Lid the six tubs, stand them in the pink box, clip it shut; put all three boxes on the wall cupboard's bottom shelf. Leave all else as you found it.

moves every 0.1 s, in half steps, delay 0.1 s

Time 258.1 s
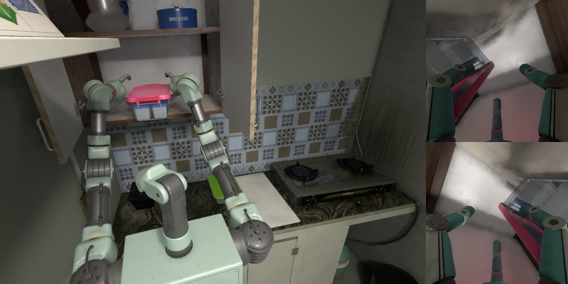C526 R452551519460515591408500460089t500447647i546526647m454527646e498605443 L396551507501515599400501501090t500553647i546474647m454474647e395604414

R487522524 L506522530
R491524506 L510522510
R490520498 L510518502
R491514494 L511514498
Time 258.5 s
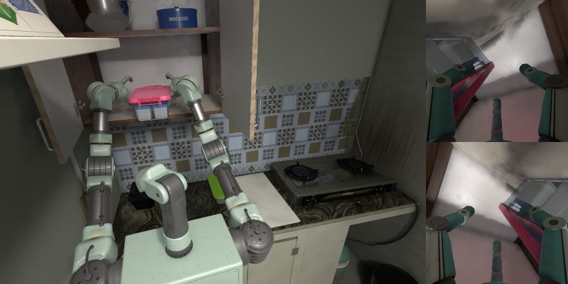C526 R451554525461515591408499460090t500447647i546527647m454527646e499604443 L394554513501516599400501501090t500553647i546474647m454474647e397601413

R497508493 L507508495501500496500
R505506495i501513499 L497506493
R518502500i503513499 L485502493i503488498
R530498502 L471496490
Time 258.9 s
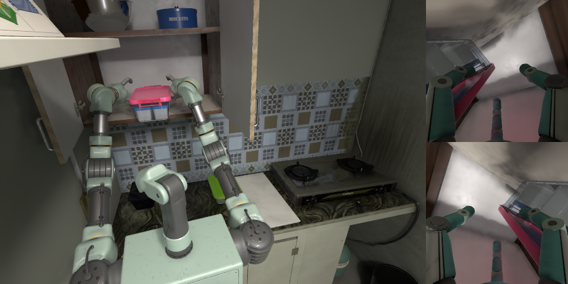C526 R452556525461515591408499460088t500447647i542529647m454527646e499607445 L394556513501516599400502501088t500553647i541471647m454474647e396604414

R534494503i504511499 L469494490i504490498
Ri503506499 Li504497500
Ri501495500 Li501507501
Ri501488501 Li500510501
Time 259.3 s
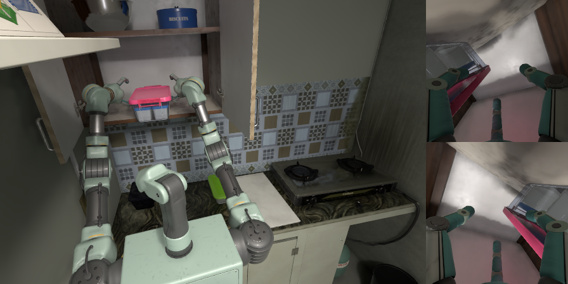C526 R456555526460515591408497460095t500447647i545540646m454527646e501607446 L390555512501515599400503501094t500553647i546462646m454474647e394603413

Ri500489501 Li500510501
Ri500492500
Li500503500
hold
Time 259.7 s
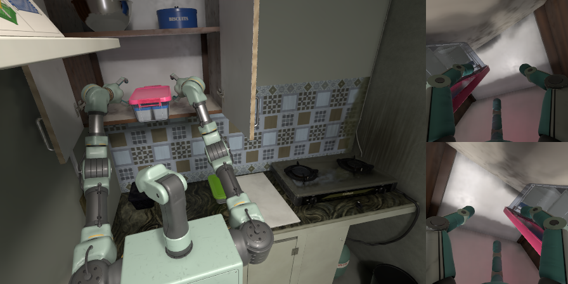C526 R456555526460515591408497460090t500447647i546528647m454527646e502607446 L389555512501515599400503501090t500553647i546473647m454474647e394603413

R503498494
R504498493 L504498491
hold
R504498493
hold
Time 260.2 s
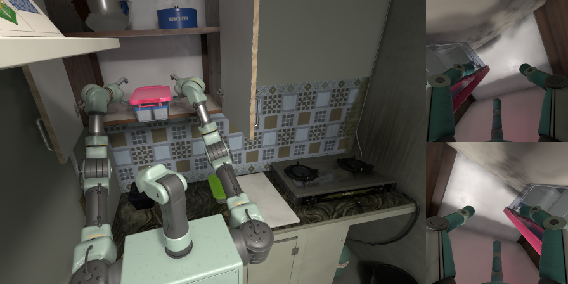C526 R456555525460515591408497460090t500447647i546527646m454527646e502608446 L389555512501515599400503500090t500553647i546474646m454474647e394604413

hold
hold
R498506489500490502500 L511498455t500496500i496502500m504502500
R493512482499482504500 L517498416
R490520476499474504500 L522498376t500496500i496502500e479564514
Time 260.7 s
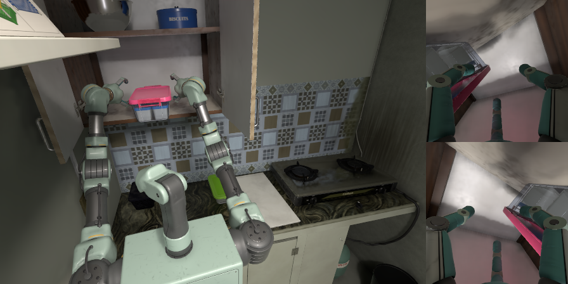C526 R456556525458515590409497458090t500447647i546527646m454527646e502608446 L390555509501515599400503501086t500551647i544474646m456474647e393604413

R487522473499470504500 L524498358t500491499i488507499m512507499
R490518476499476504500 L524496348t500499500i499501500m501501500
L524496346t500501500
L524496346
